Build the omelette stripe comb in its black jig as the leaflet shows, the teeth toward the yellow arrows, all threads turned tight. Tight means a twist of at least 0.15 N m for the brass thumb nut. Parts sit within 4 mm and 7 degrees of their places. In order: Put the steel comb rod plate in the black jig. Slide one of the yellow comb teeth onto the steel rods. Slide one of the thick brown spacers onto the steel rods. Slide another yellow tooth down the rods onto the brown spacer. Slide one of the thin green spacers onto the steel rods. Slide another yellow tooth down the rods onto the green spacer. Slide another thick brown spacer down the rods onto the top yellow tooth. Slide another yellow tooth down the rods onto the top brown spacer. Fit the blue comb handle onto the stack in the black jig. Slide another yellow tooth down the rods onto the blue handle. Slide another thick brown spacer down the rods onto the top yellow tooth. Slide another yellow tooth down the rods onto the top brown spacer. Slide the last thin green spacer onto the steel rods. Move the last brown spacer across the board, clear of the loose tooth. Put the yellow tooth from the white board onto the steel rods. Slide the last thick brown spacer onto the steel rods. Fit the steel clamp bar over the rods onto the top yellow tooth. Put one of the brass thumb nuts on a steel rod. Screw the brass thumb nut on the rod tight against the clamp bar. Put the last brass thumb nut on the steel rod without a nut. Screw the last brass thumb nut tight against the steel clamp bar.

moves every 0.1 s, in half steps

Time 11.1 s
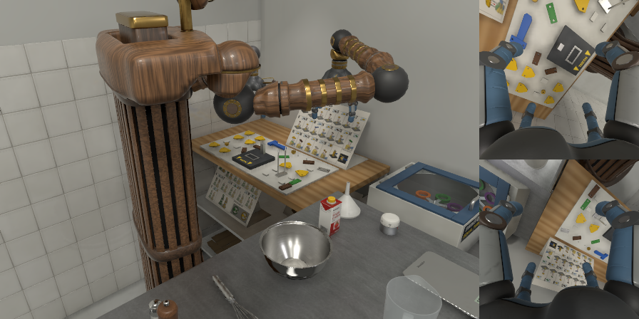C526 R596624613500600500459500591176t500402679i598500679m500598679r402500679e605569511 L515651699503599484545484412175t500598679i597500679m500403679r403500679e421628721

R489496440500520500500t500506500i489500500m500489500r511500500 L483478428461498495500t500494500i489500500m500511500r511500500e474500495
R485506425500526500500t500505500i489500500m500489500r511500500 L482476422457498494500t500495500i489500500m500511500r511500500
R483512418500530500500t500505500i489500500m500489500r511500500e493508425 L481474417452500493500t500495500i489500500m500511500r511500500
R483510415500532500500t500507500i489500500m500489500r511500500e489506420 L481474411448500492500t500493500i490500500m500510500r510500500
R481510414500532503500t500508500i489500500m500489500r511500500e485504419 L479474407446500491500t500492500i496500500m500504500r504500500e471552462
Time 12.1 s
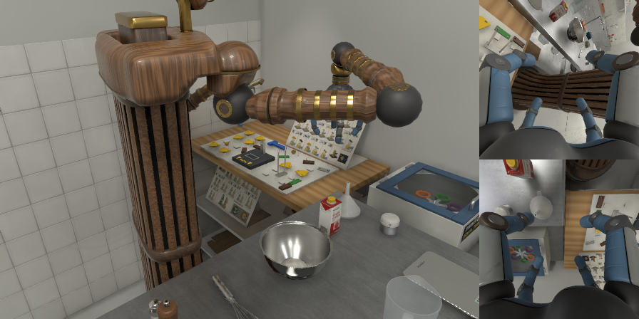C526 R588630569501600501516499599119t500426679i565500679m500565679r435500679e596572467 L504635648517544412537414464136t500581679i574500679m500426679r426500679e404654700

R483512415499532502500t500509500i488500500m500488500r512500500 L478476401443500491500t500498500i506500500m500494500r494500500
R483512415499532502500t500511500i487500500m500487500r513500500 L477476403446500491500e483588382
R483510418499530502500t500512500i487500500m500487500r513500500 L479476410451500492500t500498500m500497500e477566390
R482510422499528502500t500512500i487500500m500487500r513500500 L482480420455500493500e476550397
R484510424497528500500t500513500i488500500m500488500r512500500 L484482426459500493500e478542401
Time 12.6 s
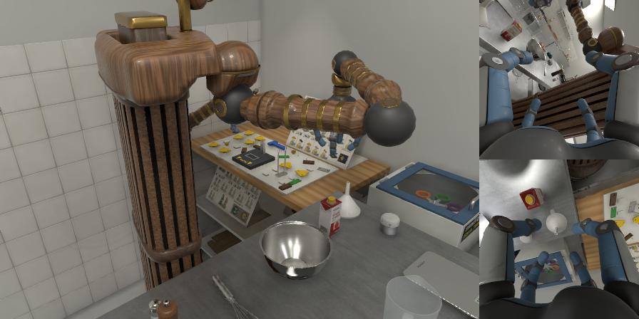C526 R583633546500600501544499590084t500443679i546500679m500546679r454500679e582574445 L499628623519498402530405508138t500579679i578500679m500421679r422500679e396673670

R483512421497530500500t500513499i494500499m500494499r506500499 L483482428462500493500e474528413
R482512420499530502500t500513499i495500499m500495499r505500499 L485484432464500494500e467512428
R482514422499528502500t500502499i496500499m500496499r504500499 L484486439468500495500
R484520434500526500500t500508497i484500495m500484495r516500495 L487488455475500496500
R489530456500518500500t500503500i500500501m500500501r500500501 L492494478
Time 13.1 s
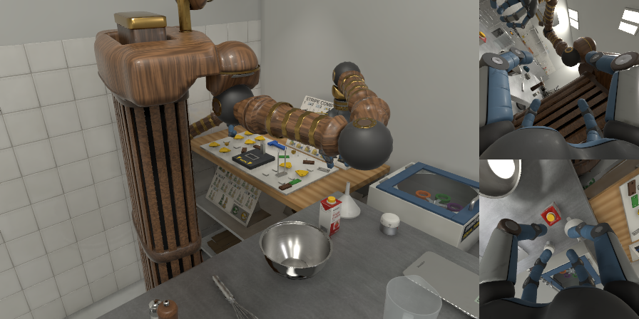C526 R579638526500600501566499575056t500457677i533500677m500533677r467500677e563578425 L496622607519469407525410535138t500579679i578500679m500421679r422500679e387677651

R493532477497510500500t500502501i503500501m500503501r497500501e478512483
R496526492t500501502
R497516498t500503499i496500498m500496498r504500498
R497508500t500512495i482500492m500482492r518500492
R496502499t500501500i502500500m500502500r498500500
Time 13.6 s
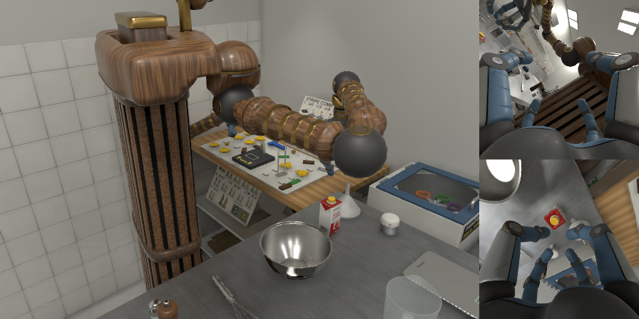C526 R579644524500600500568500573051t500462677i532500676m500532676r467500676e560582422 L497623608519470407525410535138t500579679i578500679m500421679r422500679e387676651

R496500499i507500503m500507503r493500503
hold
Ri505500502
hold
hold
hold
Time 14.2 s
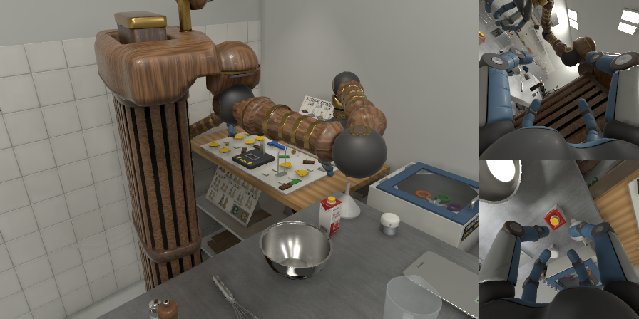C526 R579644524500600500568500573059t500460679i539500679m500539679r461500679e560582422 L496623608519470407525410535138t500579679i578500679m500421679r422500679e387676651

R494496501 L494500501
hold
L496500499
R496498502
hold
hold
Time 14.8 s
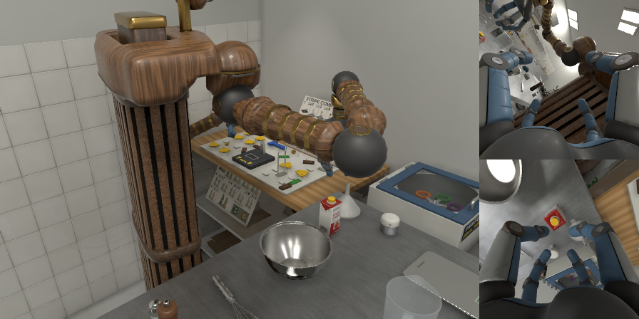C526 R579643524500600500568500573059t500460679i539500679m500539679r461500679e560582422 L496623607519470407525410535138t500579679i578500679m500421679r422500679e386676651

B501503505
B502511517
B503520531
B504527543
B505534554
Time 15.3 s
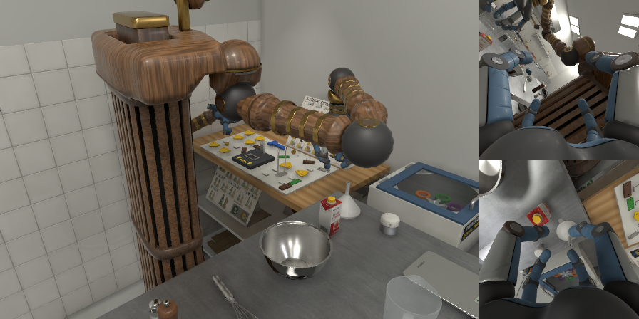C526 R579644542500600500561500579059t500460679i539500679m500539679r461500679e569581440 L489623618527470409522410537138t500579679i578500679m500421679r422500679e376676652

L495500503 B505540563
B505544568
B505545571
B505545572
B505543570
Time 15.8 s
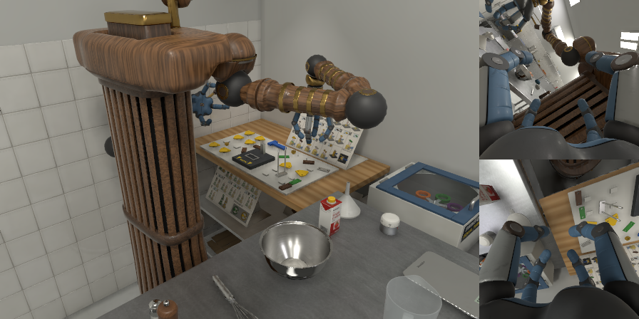C526 R568643599500600500539500592059t500460679i539500679m500539679r461500679e585581497 L462623649550470419512410541138t500579679i578500679m500421679r422500679e344676652

B505540564
B505535556
B504529546
B503521534
B502512520
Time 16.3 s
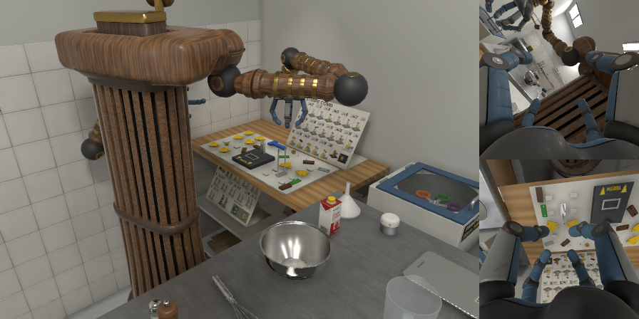C526 R551643639500600499520501598059t500460679i539500679m500539679r461500679e588581542 L437623667565469430504410543138t500579679i578500679m500421679r422500679e321676646

hold
hold
hold
hold
hold
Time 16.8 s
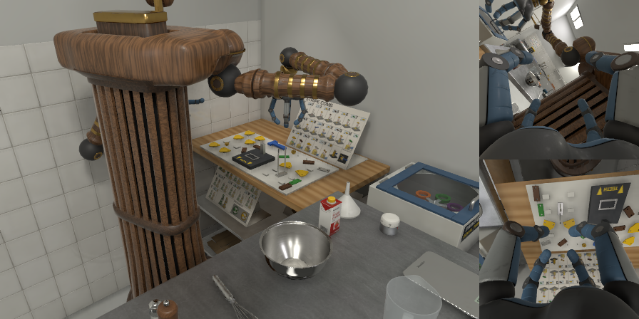C526 R551644640500600500519500598059t500460679i539500679m500539679r461500679e588582544 L436623667566470431503410543138t500579679i578500679m500421679r422500679e320676646

hold
hold
hold
hold
R498494499 L498496499
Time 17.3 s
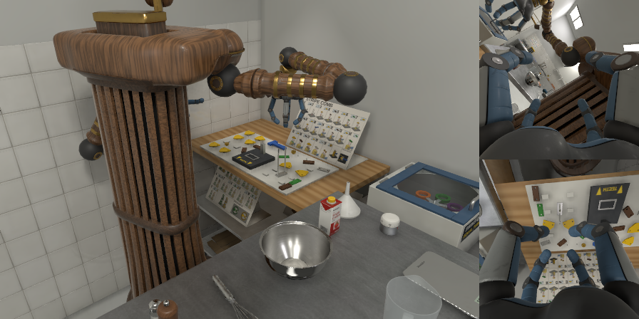C526 R550643640500600500519500598059t500460679i539500679m500539679r461500679e588582544 L436623667566470431503410543138t500579679i578500679m500421679r422500679e320676646

R497484500e502486501 L497486500e502486501
R497472500e502472501 L496472499e500470500
R496460499e502462501 L496462499e500460500
R497452498e502456501 L497454498e503460502
R497446498e502452501 L497446498e503462505
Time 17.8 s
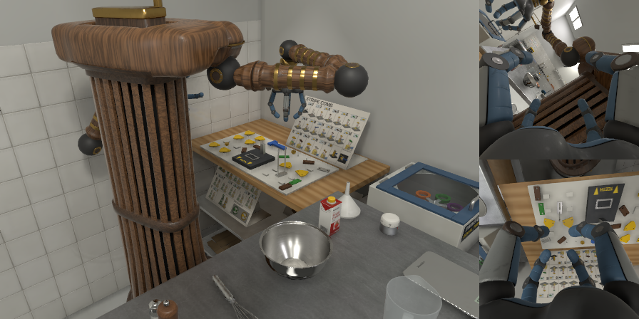C526 R550635640500600500519500598059t500460679i539500679m500539679r461500679e588573544 L436614667565470431503410543138t500579679i578500679m500421679r422500679e320669646

R498452499e500458503 L497452500e502462504
R497458500e500460503 L497460500e502460501
R497460500e500460503 L497460500e501460498
R497458498e502460501 L497458498e501460498
R497458498e500460500 L497458498e500460500
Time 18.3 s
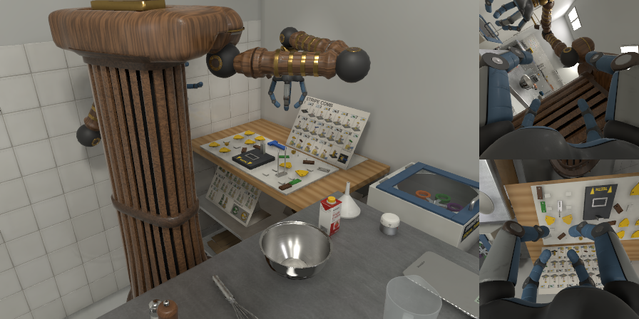C526 R550623640500600500519500598059t500460679i539500679m500539679r461500679e588561544 L436602667566470431503410543138t500579679i578500679m500421679r422500679e320657646

R496458499e502460501 L496460499e500460500
R497458500e500460503 L497462500e502460501
R497458500e502460501 L497460500e502460501
R498458499e500460500 L497458498e500460500
R497458498e500460500 L497460498e500460500
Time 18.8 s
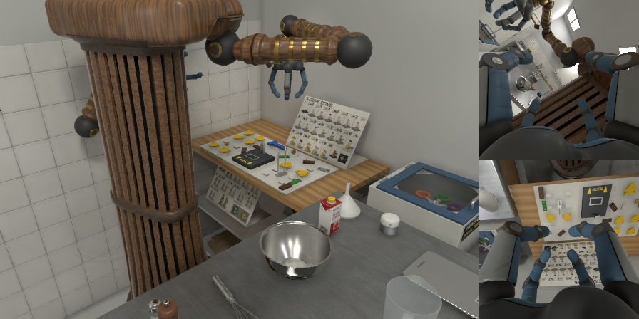C526 R550611640500600500519500598059t500460679i539500679m500539679r461500679e588550544 L436591667566470431503410543138t500579679i578500679m500421679r422500679e320646646

R497460498e502460501 L497462498e500460500
R496464499e502464501 L496466499e500460500
R496474499e502470501 L497474500e497460498
R497486500 L497486500e498476499
hold
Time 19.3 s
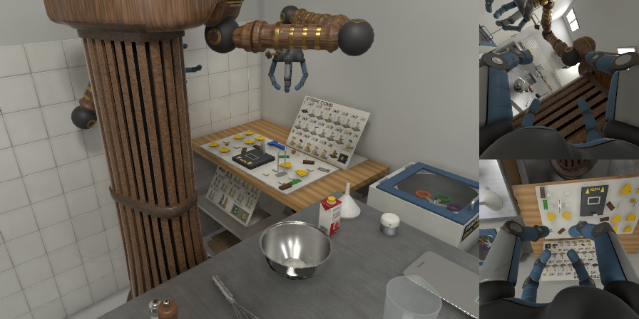C526 R550604640500600500519500598059t500460679i539500679m500539679r461500679e588541544 L436583668566470431503410543138t500579679i578500679m500421679r422500679e320636646

hold
R497496498 L497496498
hold
hold
R496504499
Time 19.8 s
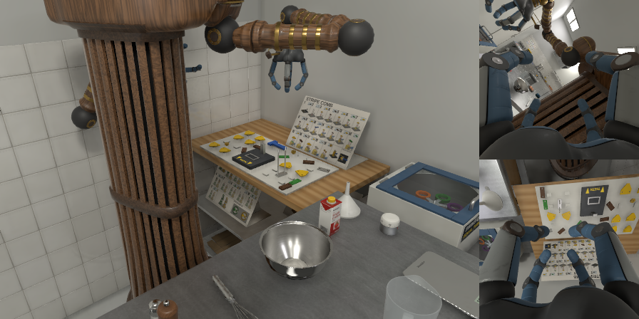C526 R550604640500600500519500598059t500460679i539500679m500539679r461500679e588542544 L436583667566470431503410543138t500579679i578500679m500421679r422500679e320636646

R497514500
R497534500
R497558500
R496576499
R497588500e496550499
